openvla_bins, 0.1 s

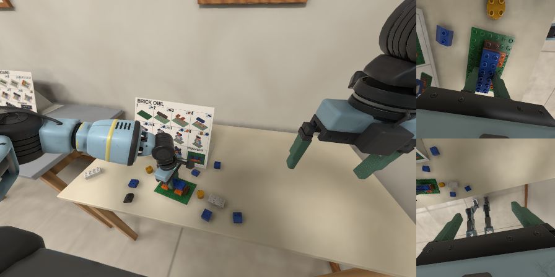R 223 52 261, 0 76 65, 98 12 -14, 110. L -145 183 584, 0 75 66, -37 61 -70, 30. Base. Camera 569, 0 -76 -65

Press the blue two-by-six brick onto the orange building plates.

128 128 128 128 128 128 255 128 128 128 128 128 128 117 128 128 128
